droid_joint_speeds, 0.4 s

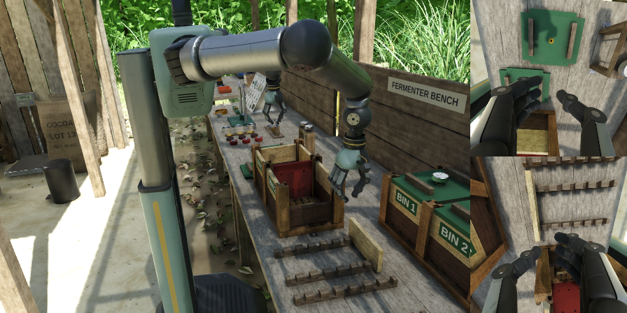R joints 102 46 -126 101 -65 5 -44, 498 -305 189, -6 -1 -100, -99 -10 6, 21, tips 0 -20 145, 23 19 147, 0 18 147, -23 18 147. L joints 109 78 -125 115 -74 -4 -48, 405 432 219, 0 1 -100, 99 10 0, 24, tips 0 22 145, 23 -20 147, 0 -20 147, -23 -20 147. Torso joints 841. Base. Camera 152 -1165 690, 2 93 -38, 99 -6 -8

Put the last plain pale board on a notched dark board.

[-0.31, -0.12, -0.05, -0.56, 0.24, 0.06, -0.34, 0.84, 0.000, 0.000, 0.000, 0.000, 0.000, 0.000, 0.000, 0.000, 0.000, 0.000, 0.000, 0.000, 0.00, 0.01, 0.00, 0.00, 0.00, 0.00, 0.00, 0.81, 0.000, 0.000, 0.000, 0.000, 0.000, 0.000, 0.000, 0.000, 0.000, 0.000, 0.000, 0.000, 0.000, 0.000, 0.000, 0.000]
